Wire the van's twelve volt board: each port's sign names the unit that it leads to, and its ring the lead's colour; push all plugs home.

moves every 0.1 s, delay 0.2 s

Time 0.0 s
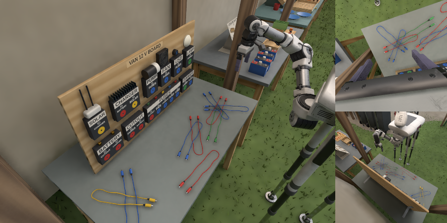C543 R606659506500600500436500424110e684643510

hold
R500498500
R500492500e500492500
R500484500e500483500
R500477500e500478500
R500473500e498476499
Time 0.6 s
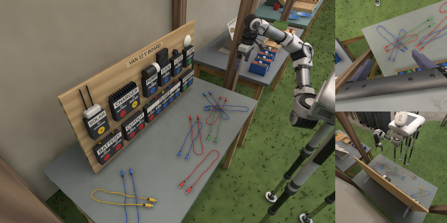C543 R606655506500600500436500424110e684639510

R500474500e499477499
R500478500e500479500
R500480500e500479500
R500480500e500479500
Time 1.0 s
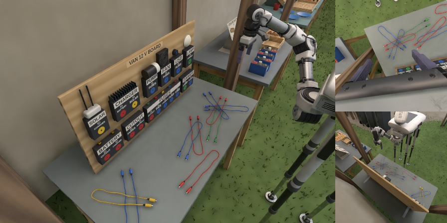C543 R606644506500600500436500424110e684629510

R500480500e501480500
R500481500e500480500
R500484500e501482501
R500491500e502487502
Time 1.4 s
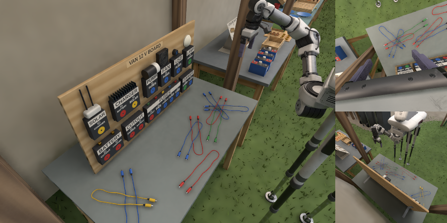C543 R606635506500600500436500424110e684621509

hold
hold
hold
hold
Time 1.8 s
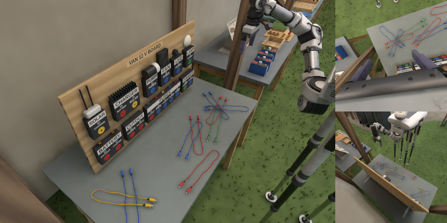C543 R606633506500600500436500424110e685617510

hold
B500502500
B501506501
B501511501
B502517502
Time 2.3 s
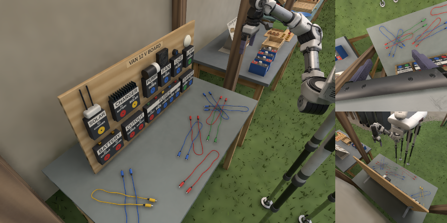C543 R606633505500600500436500424110e684617509

B502523502
B503527502
B504531503
B504535504
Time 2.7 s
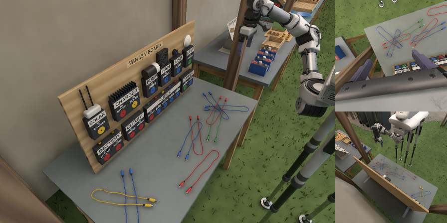C543 R599633499500600500436500423110e677617503

B504539504
B504541503
B505542504
B505542504
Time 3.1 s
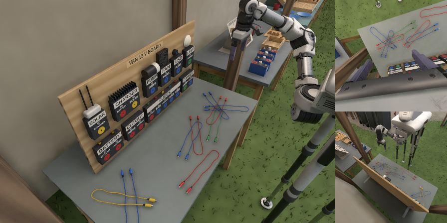C543 R587633487500600500437500422110e664617491

B504542504
B504541504
B504540504
B504537503
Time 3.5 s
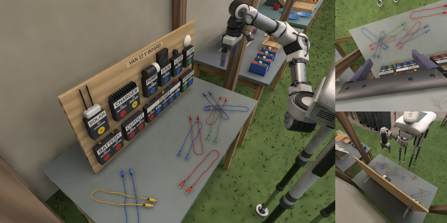C543 R572633473500600500438500422110e649617478

B504534503
B504530503
B503526503
B502521502
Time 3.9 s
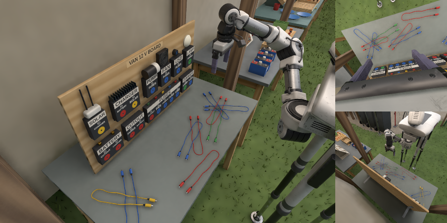C543 R560633460500600500439500421110e638617467

B501515501
B501510501
hold
hold
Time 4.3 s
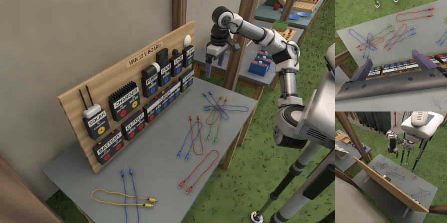C543 R554633453501600500439500421110e632617461

hold
hold
hold
hold
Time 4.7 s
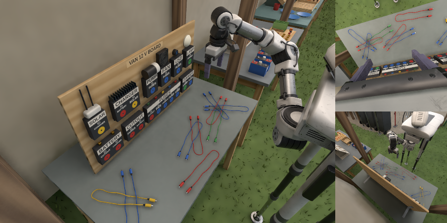C543 R554633453500600500439500421110e632617461

hold
hold
hold
R499501499499501501500
R498502497498502502500
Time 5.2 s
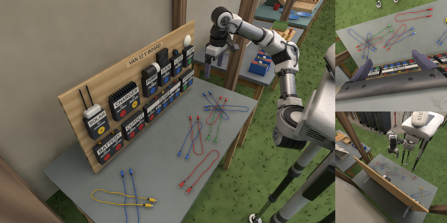C543 R554633453500600500439500421110e632617461

R496503495497504502500
R494504493496506503500
R492505491495508505500
R491505489493509506500e507502501
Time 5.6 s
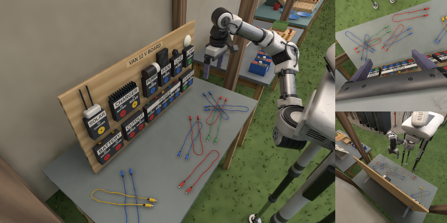C543 R552634451497600496435495425110e633618462

R490505486491511506500e507502500
R488505483489514506500e507505502
R487504481486516507500e508506503
R486502480484517507500e510507503
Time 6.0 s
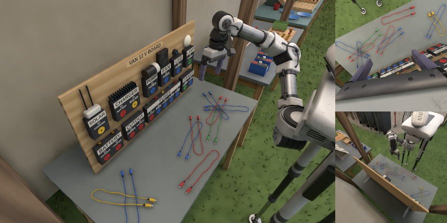C543 R547637445486598485424480438110e635620462

R486501477482519506500e511508503
R485498475479521506500e512509503
R485495474476522505500e513509503
R485491475473524503500
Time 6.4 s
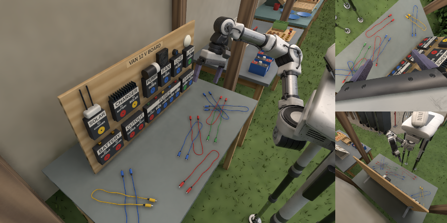C543 R541637436470589466414460470110e640623463

R485487475470525501500
R486484476467525500500
R487480478464526498500
R487476482460526496500
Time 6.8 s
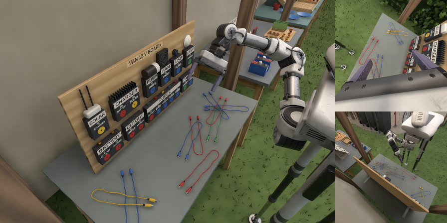C543 R534632425451569446413455522110e645627464

R488473486457525494500
R489471492455524492500e516514501
R491469498452523490500e517515501
R492468505449522489500e517515500
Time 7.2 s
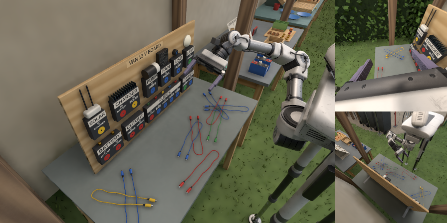C543 R529621419432536436429492570110e653632464

R494470512447520488500e518515499
R496473519445518488500e518515498
R498476526443516489500e517516498
R500481532442515490500e518516497
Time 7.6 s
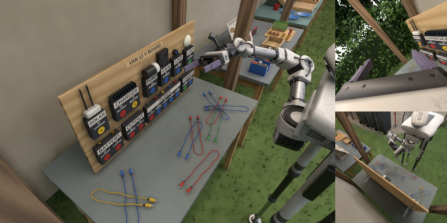C543 R526608424416500445456560567110e660637463

R502488537441514490500e518515496
R504495541441512492500
R507501544441511494500
R510510545441511495500e518512493
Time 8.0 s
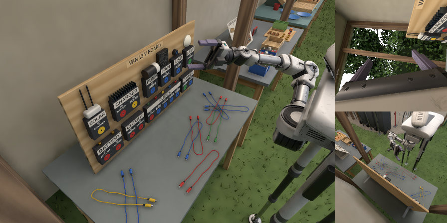C543 R527602439406476476475597501110e668644462

R514518545442511497500e517512492
R517524544444512499500e516514493
R519533544446514500500e515513493
R522541542451517500500e514510492
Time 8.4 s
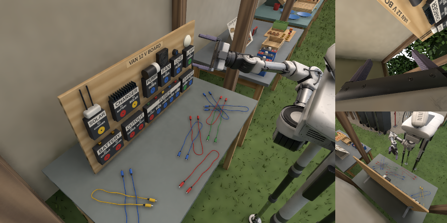C543 R533609458404475515472565430110e675650459

R524546540461520498500
R524550537474522493500e508503494
R524552534486523485500e504499497
R525551531496521478500e501496498
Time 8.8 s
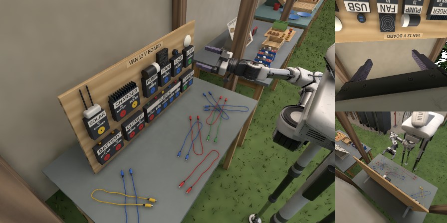C543 R543628475414496551450519416110e680654456

R526552527501518472500e501496500
R527557522500514469500e498497501
R526572514492510468500e495499503
R519584502482506472500e492503507
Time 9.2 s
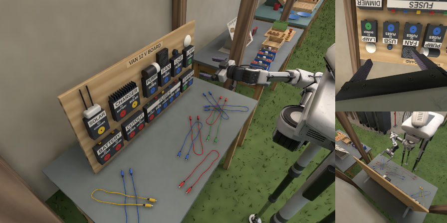C543 R555652486435527571439537430110e681654455

R509583490475504482500e489508510
R502574482472503490500e488511510
R500563478473503494500e490510508
R500552477476504496500e491509507
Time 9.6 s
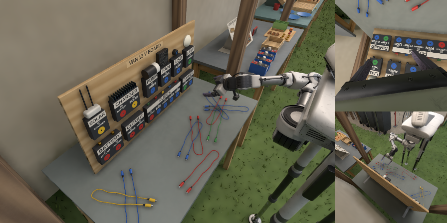C543 R560686483452565559445529422110e677657459

R500542478480504497500e492508506
R501534481483503497500e494505504
R501527484487502497500e497503503
R501519488491502498500e495505503
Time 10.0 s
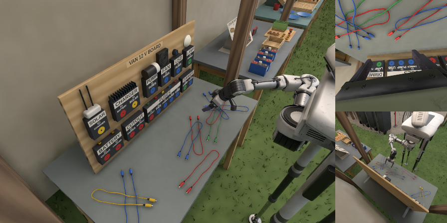C543 R560705474458582538441507419110e674661461

R501511492494502499500e497504502
R501505496e500500500
R500502499499500500500
hold
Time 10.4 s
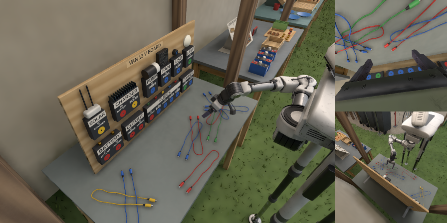C543 R560711470460586531439500421110e673662462

hold
hold
R496501504500506500460
R492502509500513500460
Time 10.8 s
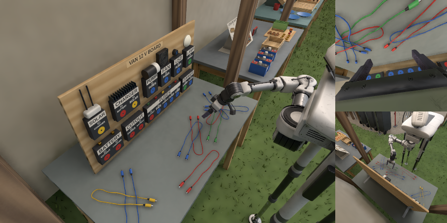C543 R560711470460586530439500420110e673662462

R487507513500520500460
R484511515500524500500
R484513515501526500460e459501518
R485512514501527500460e458501516
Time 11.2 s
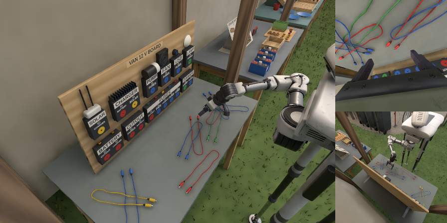C543 R555714475470587539420500439089e661662468

R488510512501528500460e458501513
R491509510500528500468e462504510
R495508507500527500500e466505507
R498509505500525500500e471506505
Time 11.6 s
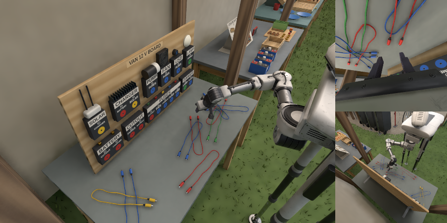C543 R550719481488587548403500476031e644663474

R500514503501521500500e477510504
R501517501501516500500e484512503
R501513500500509500500e491507501
R500506500500504500500
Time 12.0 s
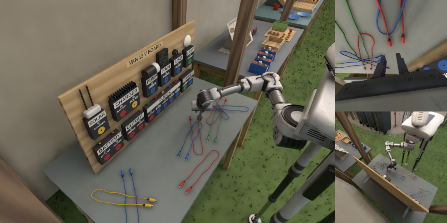C543 R550724482504586550400500508028e634667476

hold
hold
hold
R500512504
R499522508
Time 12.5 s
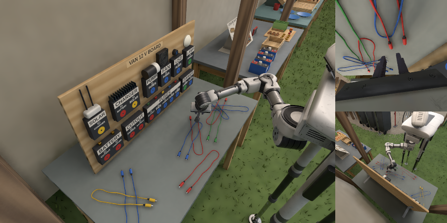C543 R550726482506586550401501511028e633668476

R499526508
R500523506500499501500
R500520504e501509499
R500516503500500500472e500504500
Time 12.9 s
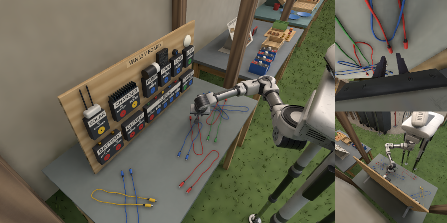C543 R549735485506586550401501511028e633673476

R500509501
hold
hold
hold
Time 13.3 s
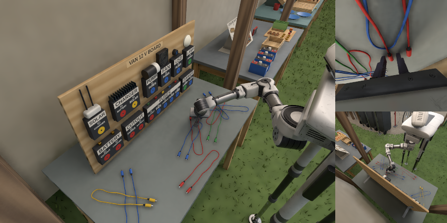C543 R549740486506586550401500511024e633674476

hold
R500498500
R499486500500499500500
R498471498500497500500
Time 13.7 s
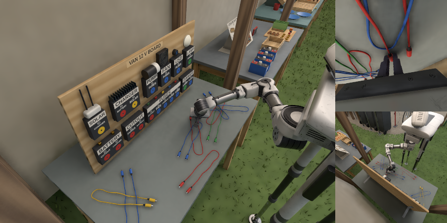C543 R550740486506586550401500511012e633674476

R492457490501493500500e497477501
R484450481503489500500e491471501
R477447473504486500500e482469500
R473448469504485500500e477471499
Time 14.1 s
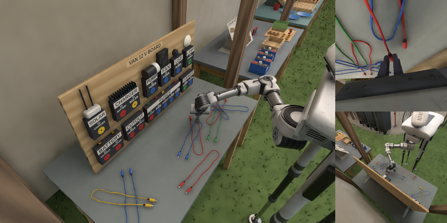C543 R547726483502586551400500503012e632666476

R472449467505485501500e477459496
R471449466505484501500e478453493
R471449466504484501500e477461491
R471449466504484501500e477471491
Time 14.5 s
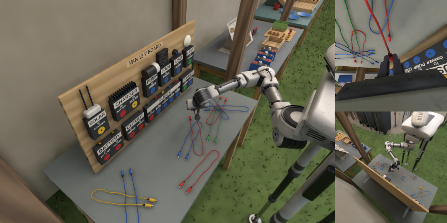C543 R535704470489582556402500481012e622649475

R471449466505484502500e478475491
R472449466505484502500e478476489
R472448465504484502500e477483490
R471448465504484503500e476486490
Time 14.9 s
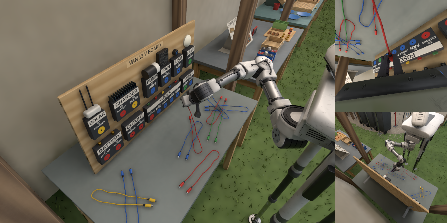C543 R523681455474578557409500458012e612637470

R470449466504484503500e476484488
R471449465504484503500e478481486
R471448464503484504500e479480484
R471448464503484504500e480480483
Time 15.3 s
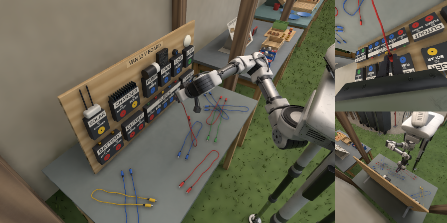C543 R510659441458573553422500438012e602630465

R472449464503484504500e475489484
R472449465503484504500e472494484
R474454468502485504500e469500485
R477459471502487503500e472499485
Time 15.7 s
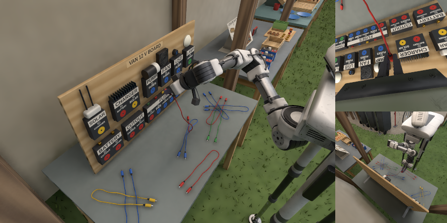C543 R498637425442568545439500421012e591624458

R480464474501488502500e478494483
R482470477501490502500e479498485
R489495489500493501500e482514497
R496524503
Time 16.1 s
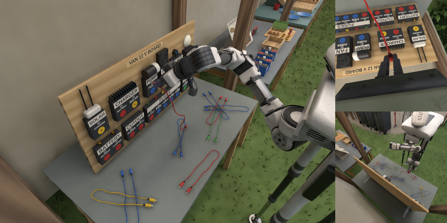C543 R488619413432565534455500411012e580623451

R502539514499501498500
R506544518499504497500e510521518
R509552520498505496500e516519519
R511559523497505495500e518522520
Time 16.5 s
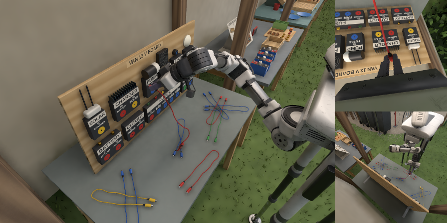C543 R486629415432566532457500410012e580633457

R512562525496505494500e516529520
R512563525496506493500e513533518
R511563524497506493500e513533516
R511562524497506493500e514532514
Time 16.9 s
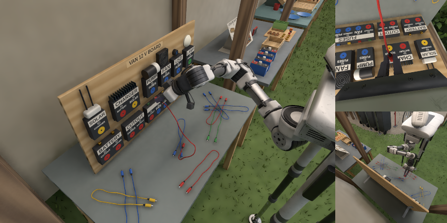C543 R491654425440572534450499413012e587644465

R511562524496505494500e517531513
R512562524496505494500e519530512
R512562524496506494500e516532509
R510561524496506494500e516533508
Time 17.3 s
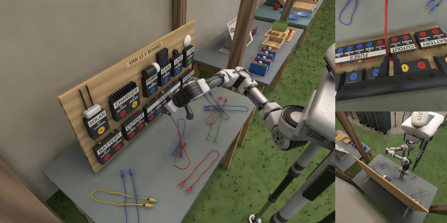C543 R496681435450579534443499418012e594658471

R505559526496504495500
R499554527497502496500
R489540526498500497500
R481523522499498498500
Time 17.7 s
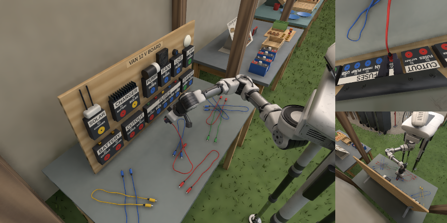C543 R500707446459585532438499422012e600672473

R484510514499497499500
R492504506
R498500502
hold
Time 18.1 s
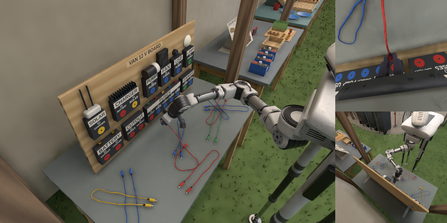C543 R494717454460587530440500420012e599676472

hold
hold
R492500505502500502500
R485501509502500503500
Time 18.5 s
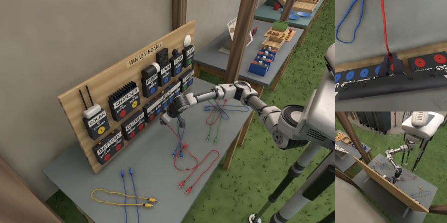C543 R494717454460587530440499420012e599676473

R482502511501500502500
R483500512
R486499510
R490500507
